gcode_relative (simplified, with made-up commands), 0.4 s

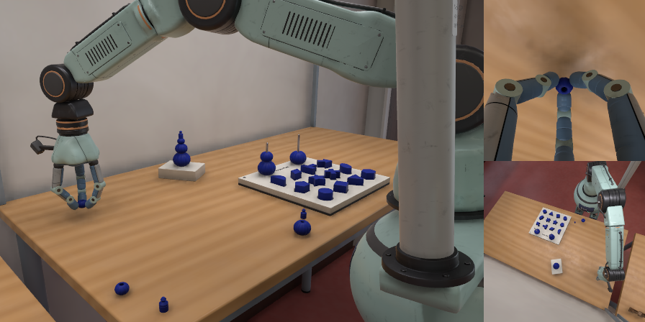R 581 288 36, 0 0 -100, 5 -100 0, 16, tips 0 -16 146, 13 8 146, -15 8 147. Base. Camera -219 616 365, 67 -69 -29, -72 -70 0

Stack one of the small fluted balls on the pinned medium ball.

G91 G1 X-14.8 Y-47.8 Z66.7 A0.0 B0.0 C0.0 S1.2
